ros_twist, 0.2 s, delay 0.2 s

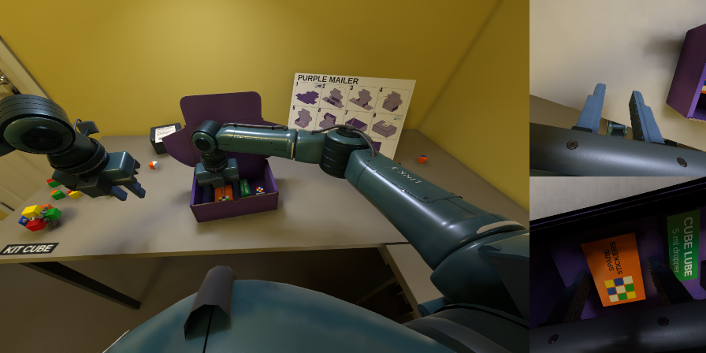R 499 29 17, 1 -1 -100, -1 -100 1, 70. L 445 229 129, 25 -2 -97, -3 -100 1, 30. Base. Head -13 43. Camera 110 -18 444, 71 -16 -69, -22 -98 0

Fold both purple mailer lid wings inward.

right_twist: {linear: {x: -0.064, y: -0.035, z: 0.178}, angular: {x: 0.00, y: -0.09, z: 0.00}}
right_gripper: {position: 0.030}
left_twist: {linear: {x: 0.061, y: -0.029, z: 0.003}, angular: {x: -0.94, y: 0.25, z: -0.10}}
left_gripper: {position: 0.000}
cmd_vel: {linear: {x: 0.000, y: 0.000}, angular: {z: 0.00}}
head: {pan: 0.00, tilt: 0.00}
